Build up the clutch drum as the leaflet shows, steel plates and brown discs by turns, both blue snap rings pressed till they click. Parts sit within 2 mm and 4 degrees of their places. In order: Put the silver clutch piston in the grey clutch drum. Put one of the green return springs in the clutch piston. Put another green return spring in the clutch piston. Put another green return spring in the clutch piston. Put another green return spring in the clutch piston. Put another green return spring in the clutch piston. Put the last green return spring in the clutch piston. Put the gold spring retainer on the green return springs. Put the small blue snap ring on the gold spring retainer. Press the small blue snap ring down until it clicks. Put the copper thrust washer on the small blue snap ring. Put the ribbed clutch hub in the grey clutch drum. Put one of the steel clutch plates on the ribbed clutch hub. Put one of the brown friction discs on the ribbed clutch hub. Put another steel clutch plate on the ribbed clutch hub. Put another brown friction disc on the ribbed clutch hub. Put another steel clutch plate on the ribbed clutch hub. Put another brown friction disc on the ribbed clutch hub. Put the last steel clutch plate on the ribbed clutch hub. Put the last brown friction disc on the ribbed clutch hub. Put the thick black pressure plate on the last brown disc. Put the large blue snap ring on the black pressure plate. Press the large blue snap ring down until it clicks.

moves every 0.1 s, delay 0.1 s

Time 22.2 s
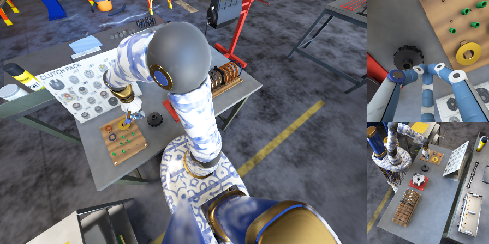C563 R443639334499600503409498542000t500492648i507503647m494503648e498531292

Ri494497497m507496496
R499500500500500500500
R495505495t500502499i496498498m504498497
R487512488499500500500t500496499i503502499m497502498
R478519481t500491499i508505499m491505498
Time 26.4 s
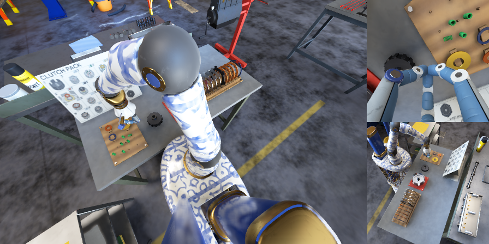C562 R436641328498600502409498542000t500492645i506504645m493504645e496531293

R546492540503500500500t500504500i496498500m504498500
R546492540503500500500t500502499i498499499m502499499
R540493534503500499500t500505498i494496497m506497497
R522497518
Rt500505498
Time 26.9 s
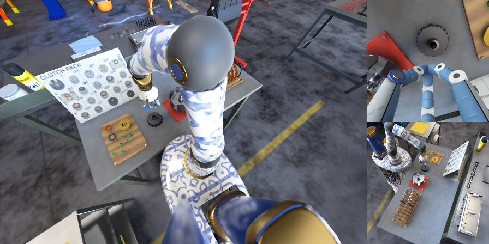C562 R460636349498600506409496542000t500493647i506504647m493504647e506529292

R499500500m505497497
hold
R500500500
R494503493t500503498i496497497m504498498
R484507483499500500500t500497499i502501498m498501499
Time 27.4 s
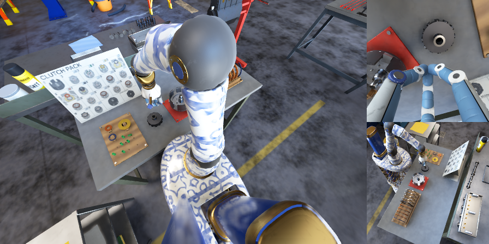C562 R462636350499600507409496542000t500493647i506504648m493504647e506529292

R473511472498500500500t500491499i508504499m493504499
R466515465498500500500t500490500i509505500m492505500
R462517461498500500500
R460517459498500500500
R460517459498500500500
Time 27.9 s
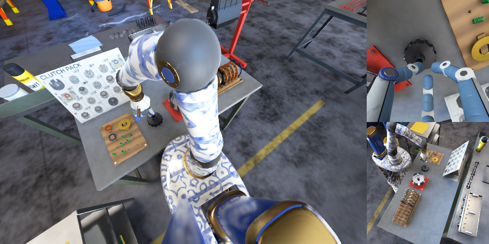C562 R448642335500600505409498542017t500483647i514508647m486508646e500530293

R461517459497500500500
R461517459
R461516461498500501500
R469518468498500501500
R480520479
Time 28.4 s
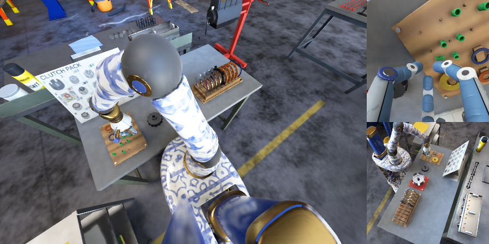C562 R426651313500600502409500542020t500482647i516509647m485509647e486535293

R490516489
R496507496499500501500
hold
hold
hold
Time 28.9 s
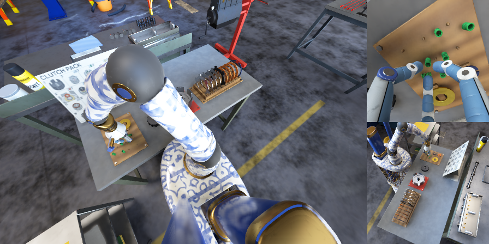C562 R421658307500600500410500543020t500482647i516509647m485509647e479539294

hold
R499507502
R499515502
R499518502
R500515501
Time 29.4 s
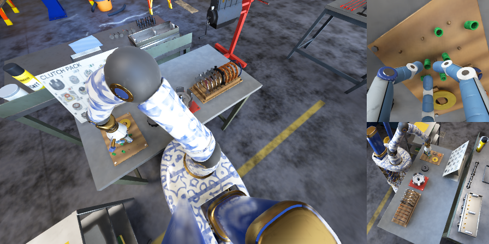C562 R421662308500600500409500542020t500482647i516509647m485509647e477540294

R501509500
hold
hold
hold
Rt500506500i495497500m504497500
hold
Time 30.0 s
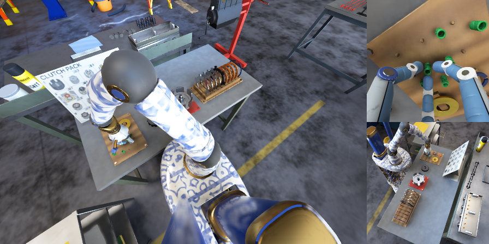C562 R421665308500600500409500542019t500482647i516509647m485509647e475542295

Rt500506500i495497500m505497500
Rt500506500i495497500m505497500
Rt500506500i494497500m505497500
Rt500503498i495497497m504498497
Rt500506496i491495494m508495494
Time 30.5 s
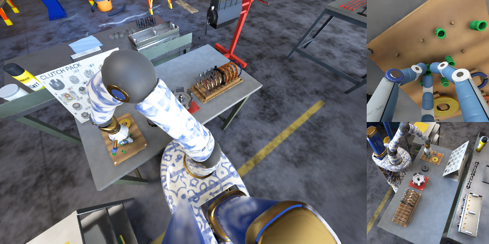C562 R421665308500600500409500542008t500489648i511506648m489506648e475542295

Rt500509494i488492491m512493492
hold
Ri489493493
hold
Rm512494494
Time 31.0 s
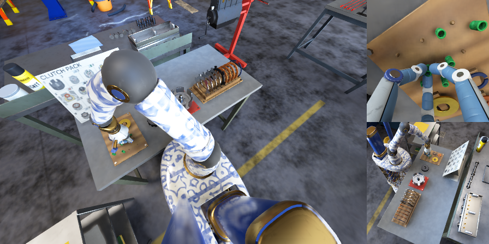C562 R421665308500600500409500542006t500490647i509506647m489506646e475542295

hold
R500498500
R500494500
R500488500
R500482500
R501476500
